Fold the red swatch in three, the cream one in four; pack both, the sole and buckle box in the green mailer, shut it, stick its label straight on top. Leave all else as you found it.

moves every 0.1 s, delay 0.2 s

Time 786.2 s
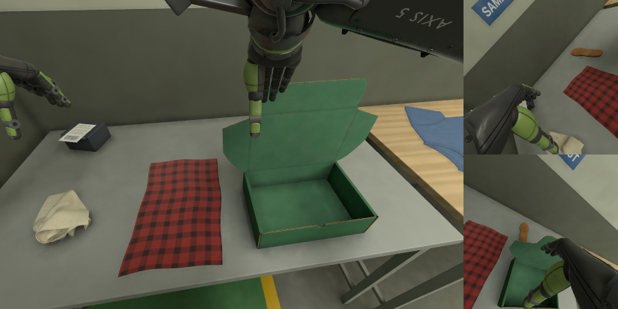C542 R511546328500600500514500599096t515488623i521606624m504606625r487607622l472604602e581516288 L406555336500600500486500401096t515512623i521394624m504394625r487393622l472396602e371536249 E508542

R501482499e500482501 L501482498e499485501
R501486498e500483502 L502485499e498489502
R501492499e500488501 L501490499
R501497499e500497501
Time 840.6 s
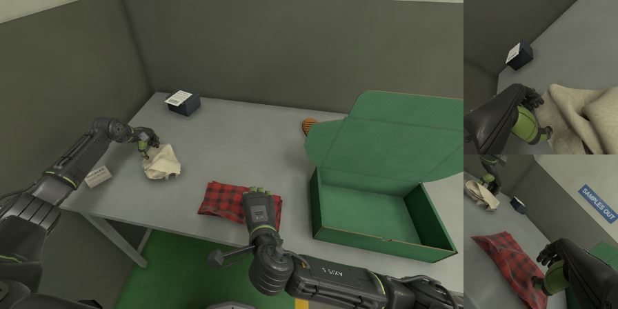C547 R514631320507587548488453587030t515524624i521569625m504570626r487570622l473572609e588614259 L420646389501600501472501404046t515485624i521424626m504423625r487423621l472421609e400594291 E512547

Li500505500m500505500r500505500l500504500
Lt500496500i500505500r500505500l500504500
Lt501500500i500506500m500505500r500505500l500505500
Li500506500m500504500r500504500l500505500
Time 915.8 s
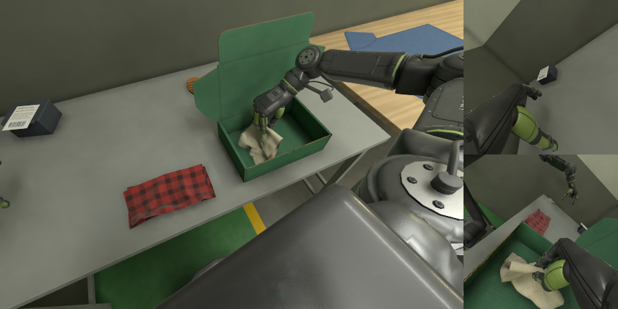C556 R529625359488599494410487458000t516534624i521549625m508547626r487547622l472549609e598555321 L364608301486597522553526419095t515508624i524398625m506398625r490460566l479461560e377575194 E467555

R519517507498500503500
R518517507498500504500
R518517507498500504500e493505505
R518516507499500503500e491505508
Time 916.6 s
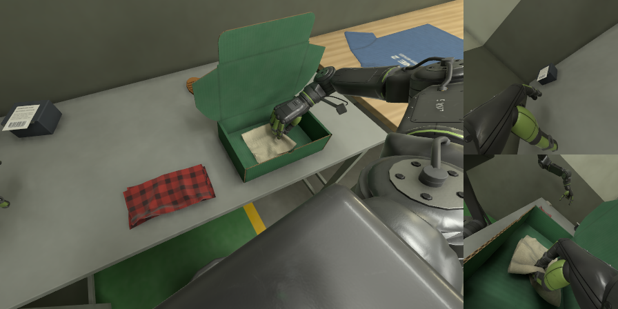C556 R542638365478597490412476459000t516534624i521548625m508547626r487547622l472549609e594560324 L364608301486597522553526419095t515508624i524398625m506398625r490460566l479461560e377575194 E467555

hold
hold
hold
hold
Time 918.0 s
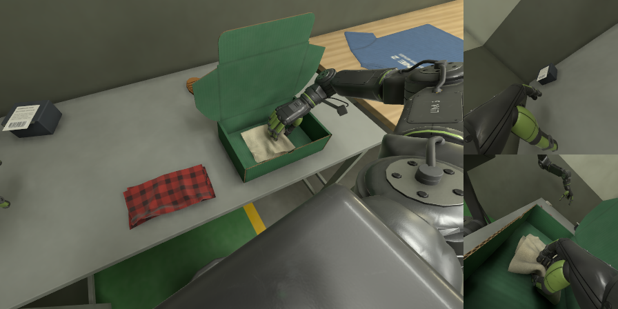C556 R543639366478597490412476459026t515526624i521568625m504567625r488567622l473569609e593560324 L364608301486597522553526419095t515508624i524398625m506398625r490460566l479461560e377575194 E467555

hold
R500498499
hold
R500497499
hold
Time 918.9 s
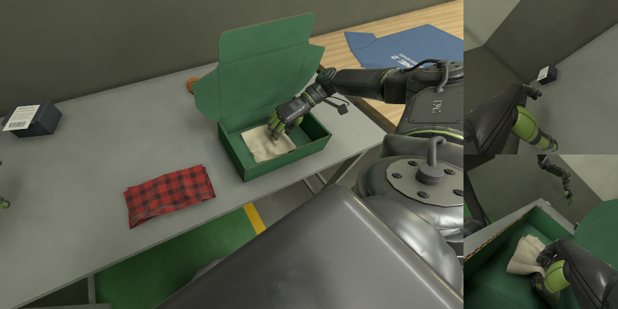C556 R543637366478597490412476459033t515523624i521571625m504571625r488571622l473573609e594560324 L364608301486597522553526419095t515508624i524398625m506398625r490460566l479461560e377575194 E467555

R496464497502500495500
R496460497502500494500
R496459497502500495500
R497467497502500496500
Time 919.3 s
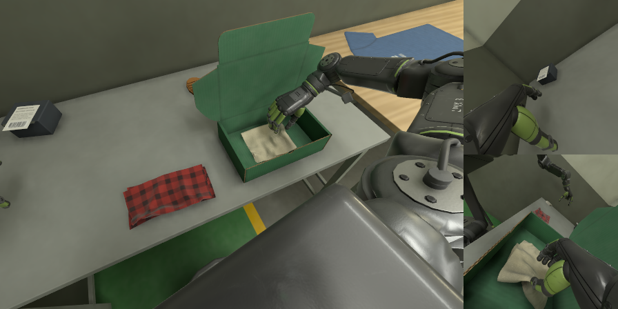C556 R541622365485599493410484459035t515522624i521572625m504572625r488572622l473574609e599554320 L364608301486597522553526419095t515508624i524398625m506398625r490460566l479461560e377575194 E467555

R498477498501500497500
R498488499
R499495499500500500500
hold
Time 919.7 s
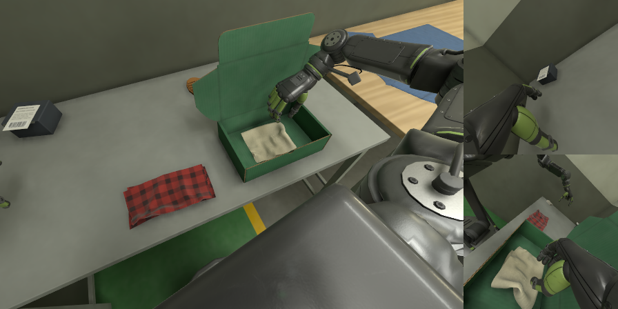C556 R541613365489599495410488459035t515522624i521572625m504572625r488572622l473574609e601552318 L364608301486597522553526419095t515508624i524398625m506398625r490460566l479461560e377575194 E467555

hold
R492497493t500496500i500503500m500503500r500504500l500504500
R481494486501500499500t500494500i500505500m500505500r500506500l500506500
R466491476501501498500t500495500m500505500
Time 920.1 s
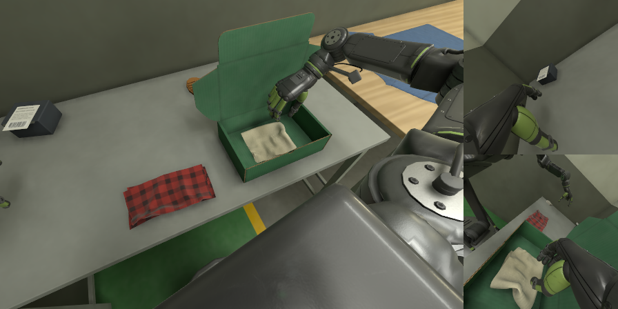C556 R539613364489599495410487458036t515521624i521573625m504573625r488573622l472575609e601552317 L364608301486597522553526419095t515508624i524398625m506398625r490460566l479461560e377575194 E467555

R453490468501502498500
R447492463501502498500
R445497462501501498500e489499513
R445504461501501498500e483499518
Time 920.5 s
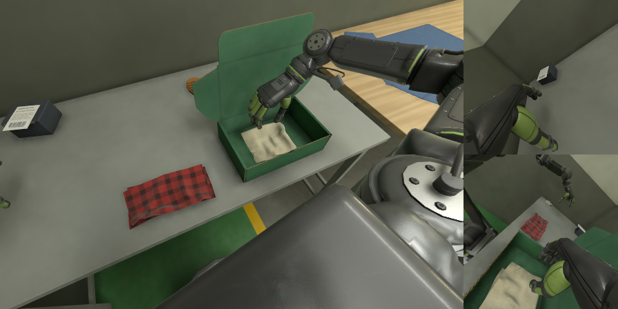C556 R517610349493600497409492460046t515516624i521577625m504577625r488578622l472580609e601552318 L364608301486597522553526419095t515508624i524398625m506398625r490460566l479461560e377575194 E467555

R446510462501502498500e476500522
R449517464501502498500
R451523465501502498500
R453530466
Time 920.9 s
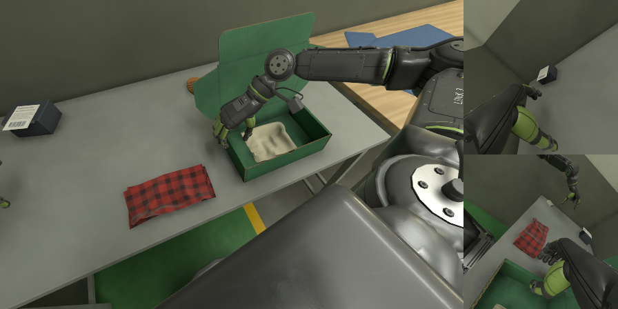C556 R494616333497600499407496462046t515516624i521577625m504578625r488578622l472580609e590552328 L364608301486597522553526419095t515508624i524398625m506398625r490460566l479461560e377575194 E467555

R457532469501501499500
R468526477e464510516
R481517486e476506509
R492509493500501500500e487504504
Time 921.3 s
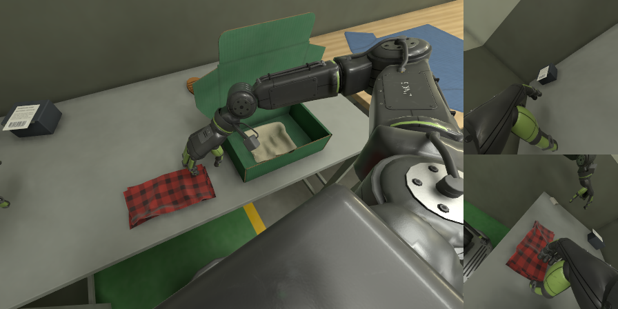C556 R478628322499600499407498463046t515516624i521577625m504578625r488578622l472580609e573557337 L364608301486597522553526419095t515508624i524398625m506398625r490460566l479461560e377575194 E467555

R499503498e496500502
Re500501500
hold
hold
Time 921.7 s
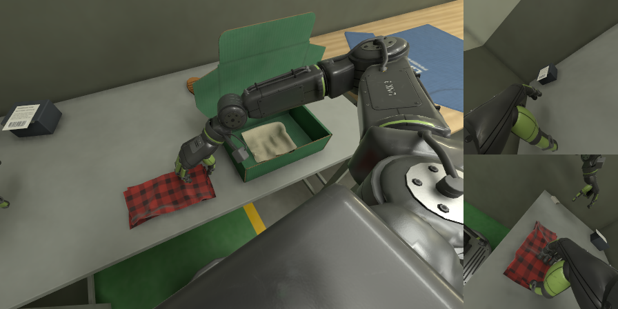C556 R476629321499600499407499464046t515516624i521577625m504578625r488578622l472580609e569558338 L364608301486597522553526419095t515508624i524398625m506398625r490460566l479461560e377575194 E467555

hold
hold
hold
R501499500
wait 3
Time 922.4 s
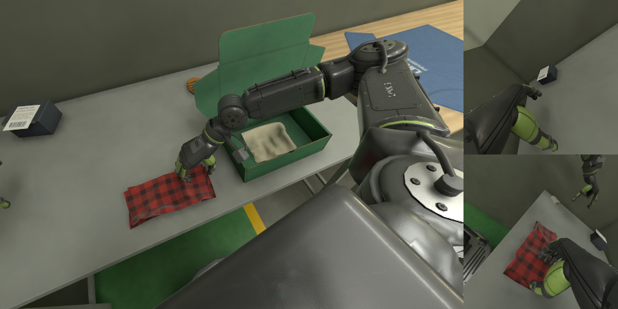C556 R476630321499600499407499464046t515516624i521577625m504578625r488578622l472580609e569558338 L364608301486597522553526419095t515508624i524398625m506398625r490460566l479461560e377575194 E467555

R501504500
R502511500
R502518500
R502522501
R501520500
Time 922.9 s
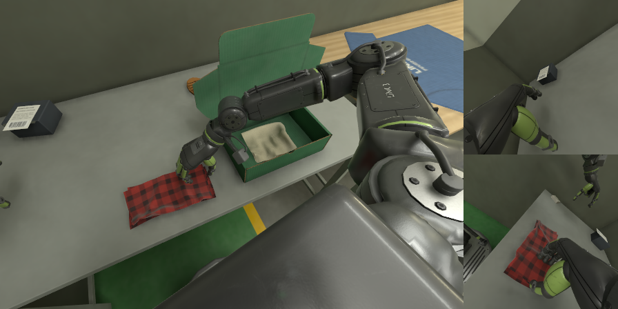C556 R476635322499600499407499464046t515516624i521577625m504578625r488578622l472580609e569560338 L364608301486597522553526419095t515508624i524398625m506398625r490460566l479461560e377575194 E467555

R501515500
R501509500
R501505500
hold
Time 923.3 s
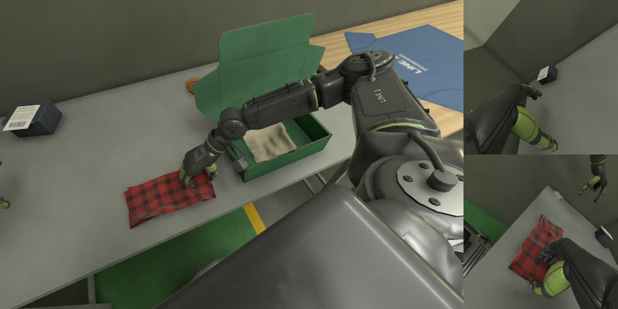C556 R477642322499600499407499464046t515516624i521577625m504578625r488578622l472580609e568564338 L364608301486597522553526419095t515508624i524398625m506398625r490460566l479461560e377575194 E467555

hold
hold
Ri500501501
R501502499
Re497497502
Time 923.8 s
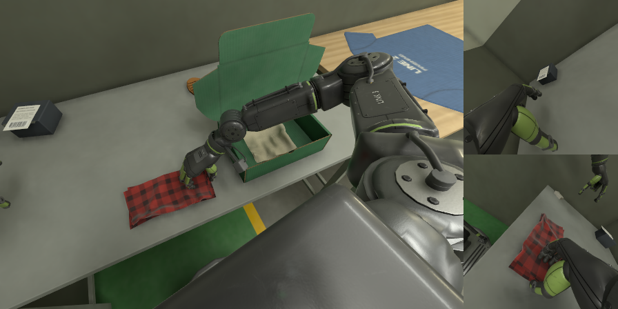C556 R476642322498600499407498464045t515516624i521577625m504577625r488578622l472580609e567564338 L364608301486597522553526419095t515508624i524398625m506398625r490460566l479461560e377575194 E467555

Rm500501501
R502503500i500502500
Ri500503500
hold
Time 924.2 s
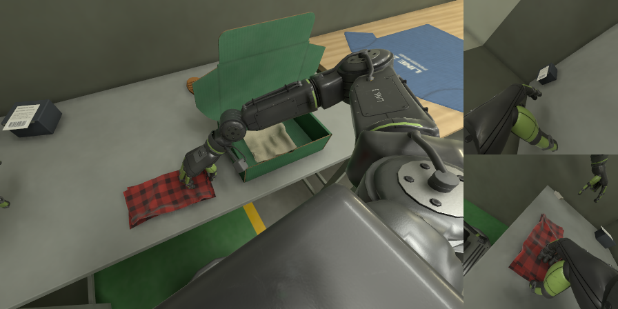C556 R476641322498600499407498464045t515516624i521577625m504577625r488578622l472580609e567563339 L364608301486597522553526419095t515508624i524398625m506398625r490460566l479461560e377575195 E467555

hold
Ri500503500m500502501
R502503500500500500500
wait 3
Rt500505500i500496500m500496500r500495500l500495500
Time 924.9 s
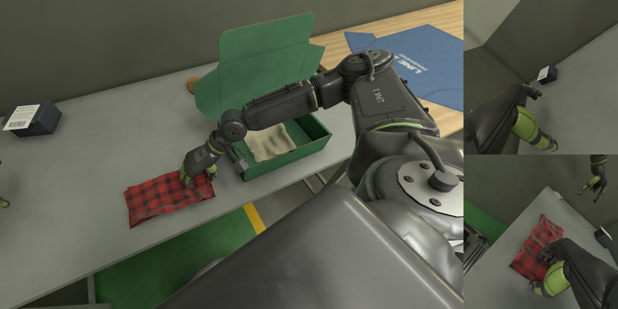C556 R476641322497600499407497464046t515516624i521578625m504577625r488578622l472580609e567563339 L364608301486597522553526419095t515508624i524398625m506398625r490460566l479461560e377575195 E467555

R502503499i500495500m500495500
Rr500495500l500495500
Rt500505500i500495500m500495500r500495500l500495500
Rt500505500i500495500m500495500r500495500l500495500
Rt499500500i500495500r500495500l500495500
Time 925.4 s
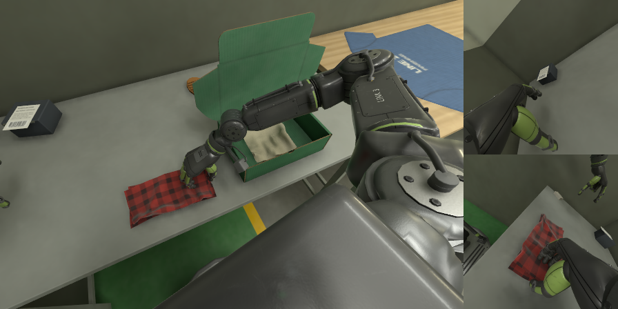C556 R476641322498600500407498464040t515518624i521574625m504573625r488572622l472574609e567563339 L364608301486597522553526419095t515508624i524398625m506398625r490460566l479461560e377575195 E467555

R502503499t500499500i500495500m500496500r500495500l500495500
Ri500495500m500496500r500495500l500495500
Ri500495500m500496500r500495500l500495500
Ri500495500m500496500r500495500l500495500
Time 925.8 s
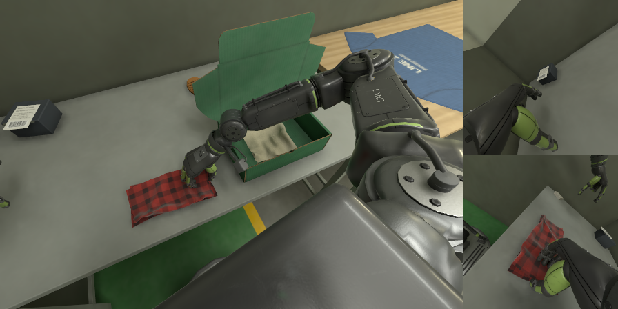C556 R476641322497600500407497464036t515518625i521569625m504569625r488566622l472568609e567563339 L364608301486597522553526419095t515508624i524398625m506398625r490460566l479461560e377575195 E467555

Ri500494500m500496500r500495500l500495500
Ri500494500m500496500r500495500l500495500
Rt500501500i500493500m500495500r500494500l500495500
Ri500498499m500495500r500494500l500495500
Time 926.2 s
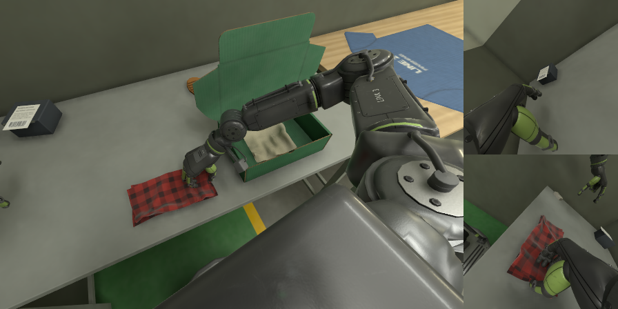C556 R476641322497600499407497464032t515517625i521565626m504564625r488560622l472562609e567563339 L364608301486597522553526419095t515508624i524398625m506398625r490460566l479461560e377575195 E467555

Ri500499499m500495500r500494500l501495500
Rm500495500r500494500l501495500
Rm500495500r500494500l500495500
Rm500495500l500495500
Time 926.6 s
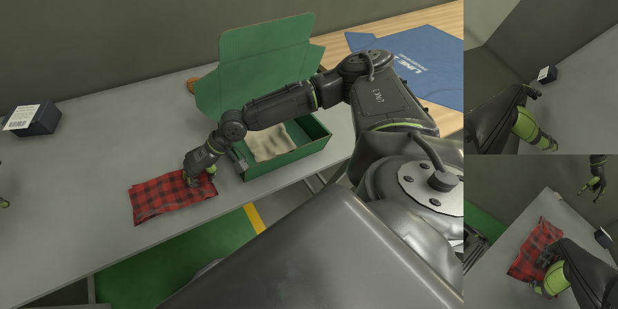C556 R476641322497600499407497464028t515518625i521564625m504559625r488553622l472555609e567563338 L364608301486597522553526419095t515508624i524398625m506398625r490460566l479461560e377575195 E467555

Rt501513498i500496499m500498499r500505499l500504500
Rt502530492i500488496m500495497
Rt504542484i499481492m500491495r500505500l500504500
Rt504536484i499481492m500490496r500501500
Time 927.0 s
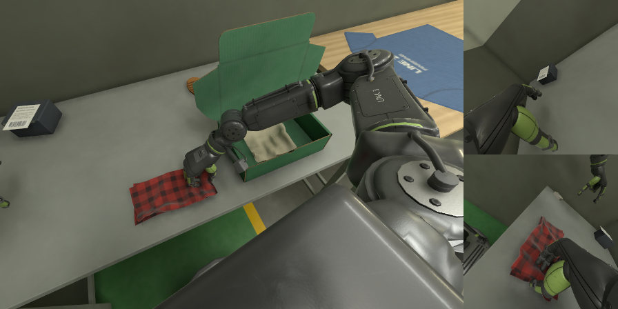C556 R476642322497600500407497464012t516530623i521559624m504554624r488553621l472555609e567563338 L364608301486597522553526419095t515508624i524398625m506398625r490460566l479461560e377575195 E467555

R502501499500500500500i499484494r500498500l500498500
R502501499i499483494m501490497r500497500l500497500
R502502498t504528486i499481493m501489496r500496500l500496500
R502502498t504529485i500480492m501488496r500496500l500496500
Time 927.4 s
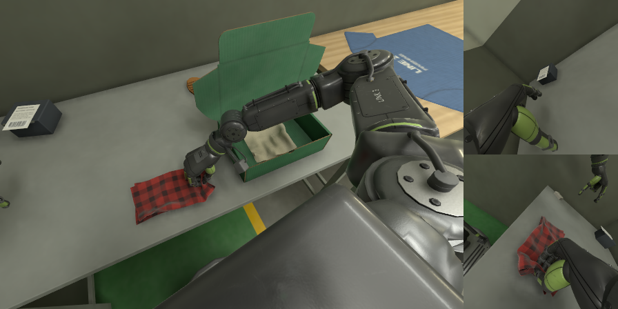C556 R476642322497600500407497464000t516539621i520555623m503553624r488553621l472555609e567563338 L364608301486597522553526419095t515508624i524398625m506398625r490460566l479461560e377575195 E467555

R503502498t504530484i501480491m501488495
Rt504532484i497480491m502487495r500497500l501497500
R504503497t503533483m503487494
Ri498479490
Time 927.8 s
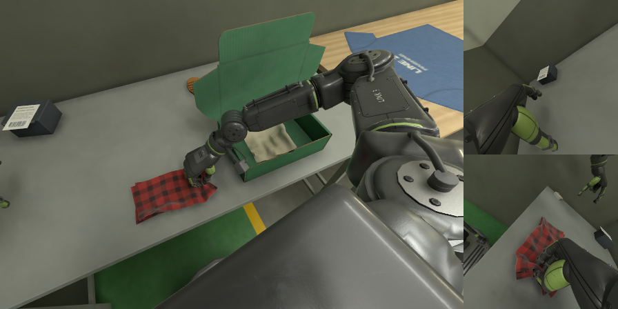C556 R476642321497600500407497464000t517538621i522554624m502550624r488548621l472550609e568563338 L364608301486597522553526419095t515508624i524398625m506398625r490460566l479461560e377575194 E467555

R503504497t503534482i497478490m503486494
R503504497
R503504497
R504504497t504536481i498477489m501486493
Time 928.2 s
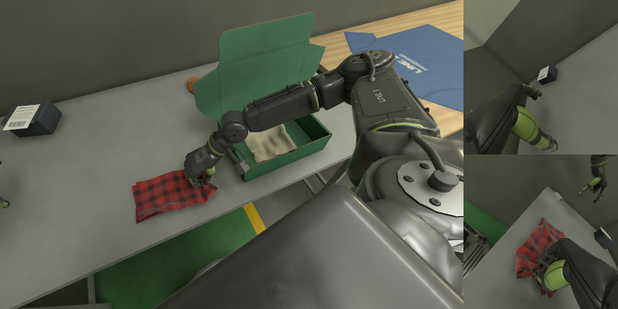C556 R476641321497600500407497464000t517538622i521553625m504550625r488547621l473549609e568563338 L364608301486597522553526419095t515508624i524398625m506398625r490460566l479461560e377575195 E467555

hold
R504505497
Ri497477488
hold
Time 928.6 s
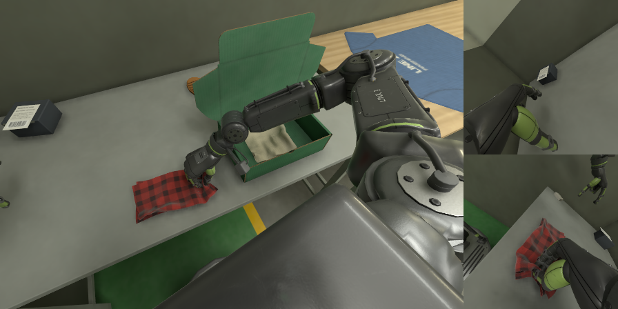C556 R477641321497600500407497464000t518538623i522553626m505549626r488547621l473549609e568563338 L364608301486597522553526419095t515508624i524398625m506398625r490460566l479461560e377575195 E467555

R503505497
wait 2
R503501497t502534483i497478490m500487493
R503497497t502531485i498480491m500487494
R502489498t502530486m500488494
R501480499500500499500t501529487
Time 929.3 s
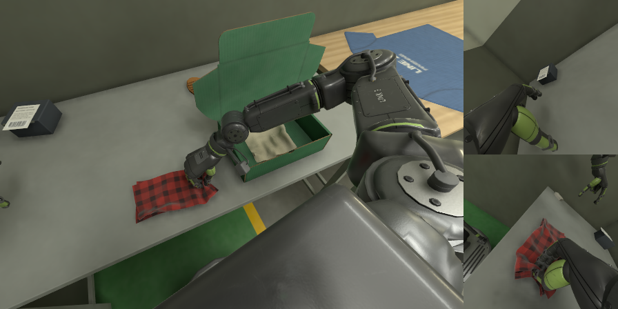C556 R477640320498600500407498464000t518537623i521553626m506549626r488547621l473549609e568563338 L364608301486597522553526419095t515508624i524398625m506398625r490460566l479461560e377575194 E467555

R501469499i499481492
R501462499500500499500t502528487
R501458500
R501457500t501528488e505481499
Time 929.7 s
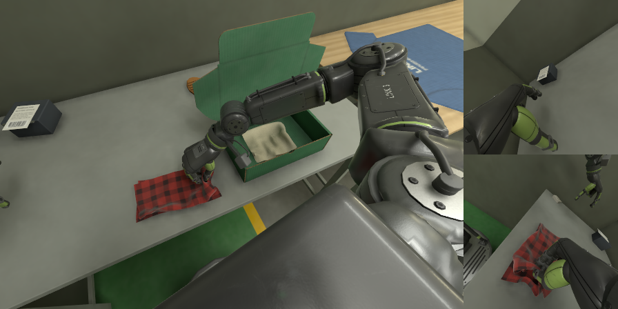C556 R477626320499600500407499464000t518537624i524552626m505550627r488547621l473549609e571558338 L364608301486597522553526419095t515508624i524398625m506398625r490460566l479461560e377575194 E467555

R501455500i496483492m500489494e506480499
R500455500e504481500
R501457499i497482492e503484499 Le499502501
R501455499t503527488e502482498
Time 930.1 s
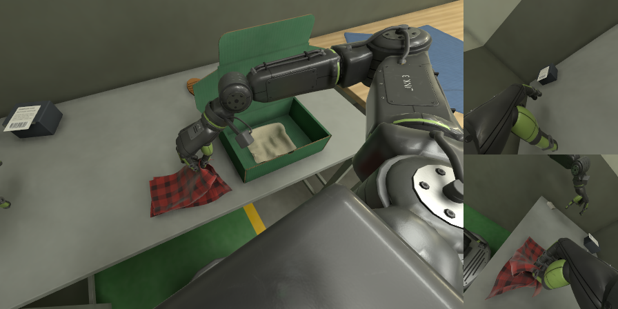C556 R477610320499600500407498464000t516538624i517554626m502549626r488547621l473549609e574550337 L364609301486597522553526419095t515508624i524398625m506398625r490460566l479461560e377575194 E467555

R501456500
R502455501
R509455508500500499500i494483493
R518457516500499499500
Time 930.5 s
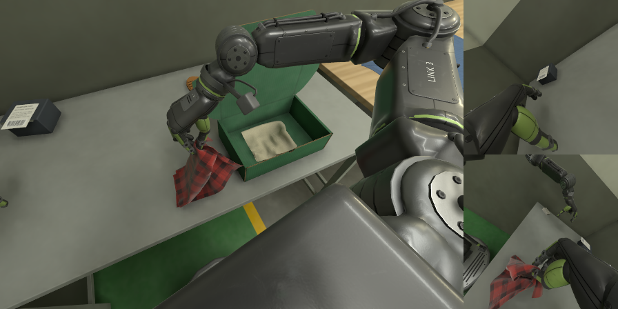C556 R478589320498600500407498464000t519537624i526552626m502549626r488547621l473549609e575541336 L364607301486597522553526419095t515508624i524398625m506398625r490460566l479461560e377574194 E467555

R527461523
R534467529500498500500i501479491e522495488
R539475533500498499500
R541483535501498499500
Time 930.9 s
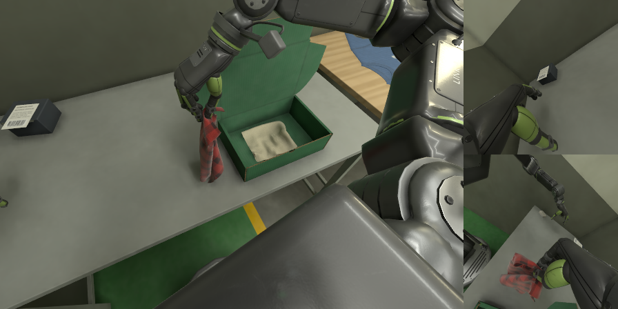C556 R491571332499600500408499462000t518539624i520555627m502547625r488547621l473549609e583539332 L364608301486597522553526419095t515508624i524398625m506398625r490460566l479461560e377575194 E467555

R541488536500498499500
R539489534500498499500
R530492526500498499500
R520494517
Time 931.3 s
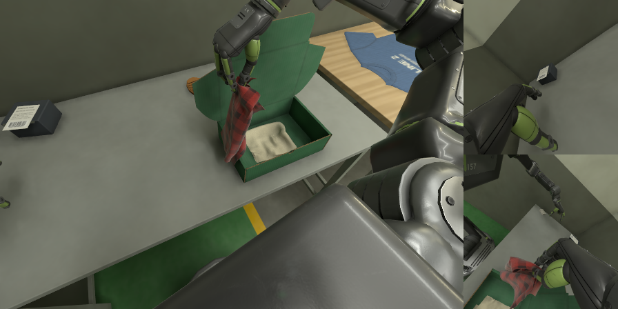C556 R508566347499600500409499459000t519539624i522554627m502547625r488547621l473549609e591541327 L364608301486597522553526419095t515508624i524398625m506398625r490460566l479461560e377574194 E467555

R510496508
hold
hold
hold
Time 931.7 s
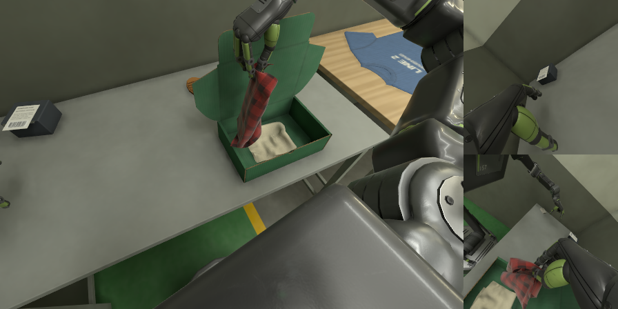C556 R512565350500600499409499458000t519539624i522554627m502547625r488547621l473549609e591542326 L364608301486597522553526419095t515508624i524398625m506398625r490460566l479461560e377574194 E467555

hold
hold
hold
R499499498
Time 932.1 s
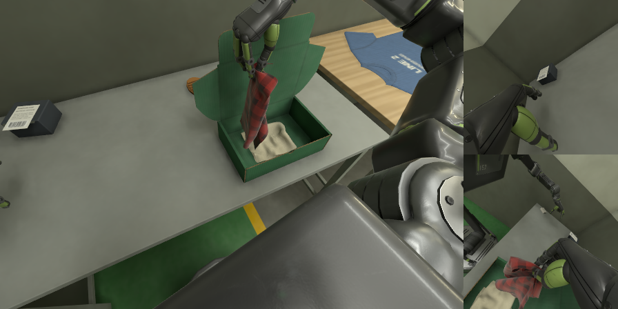C556 R512565350500600500409500458000t519539624i522554627m502547625r488547621l473549609e591542326 L364608301486597522553526419095t515508624i524398625m506398625r490460566l479461560e377574194 E467555

hold
hold
R501499499
hold
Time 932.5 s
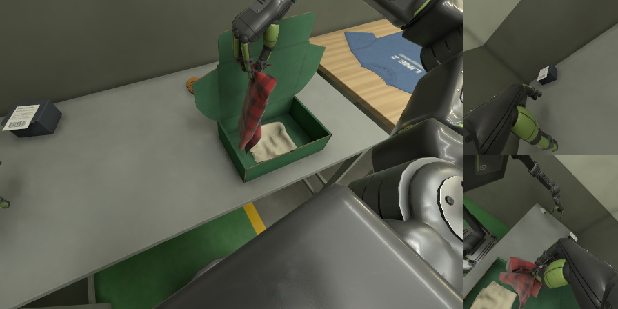C556 R511565350500600500409500458000t519539624i522554627m502547625r488547621l473549609e591541326 L364608301486597522553526419095t515508624i524398625m506398625r490460566l479461560e377574194 E467555

hold
hold
hold
hold
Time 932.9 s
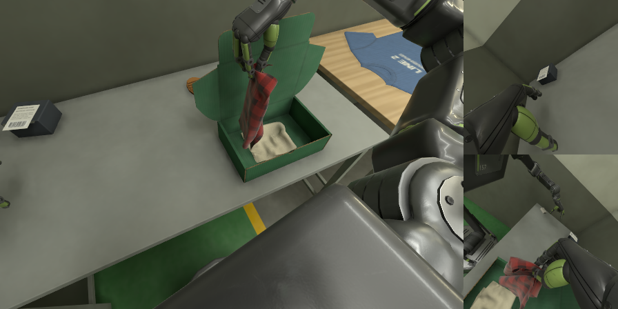C556 R511565350500600500409500458000t519539624i522554627m502547625r488547621l473549609e591542326 L364608301486597522553526419095t515508624i524398625m506398625r490460566l479461560e377574194 E467555

hold
hold
hold
hold
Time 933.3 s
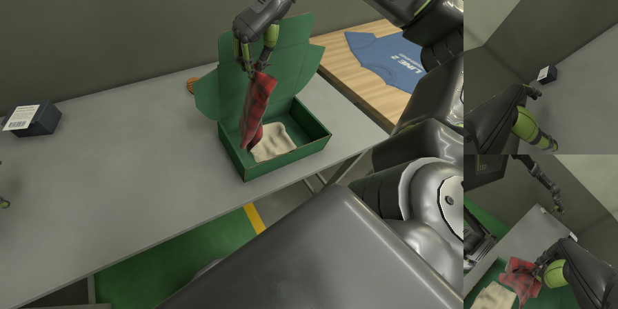C556 R511565350500600500409500458000t519539624i522554627m502547625r488547621l473549609e591542326 L364608301486597522553526419095t515508624i524398625m506398625r490460566l479461560e377574194 E467555

hold
hold
hold
hold
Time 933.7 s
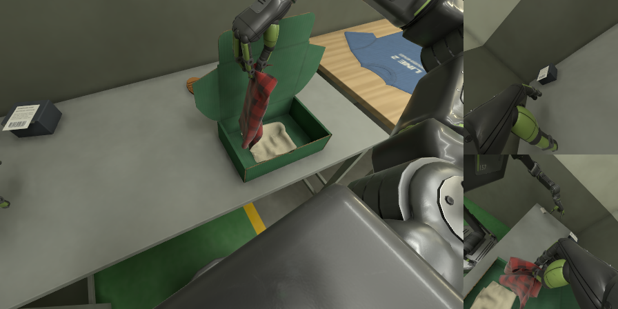C556 R511565350500600500409500458000t519539624i522554627m502547625r488547621l473549609e591542326 L364608301486597522553526419095t515508624i524398625m506398625r490460566l479461560e377574194 E467555

hold
hold
hold
hold
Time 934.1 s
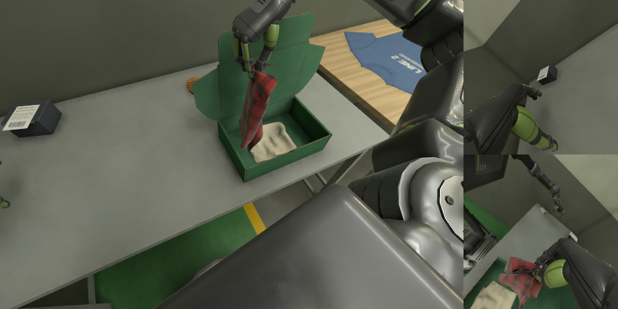C556 R511565350500600500409500458000t519539624i522554627m502547625r488547621l473549609e591542326 L364608301486597522553526419095t515508624i524398625m506398625r490460566l479461560e377574194 E467555

hold
hold
hold
hold
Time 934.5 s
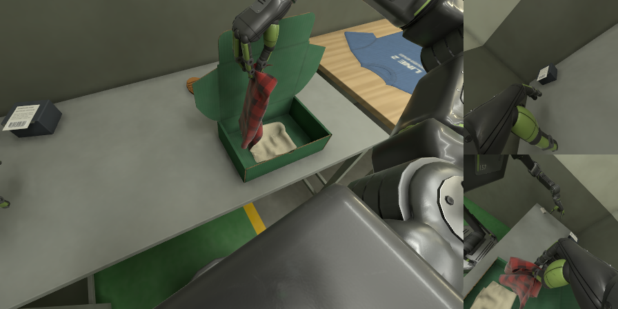C556 R511565350500600500409500458000t519539624i522554627m502547625r488547621l473549609e591542326 L364608301486597522553526419095t515508624i524398625m506398625r490460566l479461560e377574194 E467555

hold
Lr500500501
Lt500502500i499498500m499499500r500502512l500501504
Lt500503499i498497499m498497500r498488540l501499526
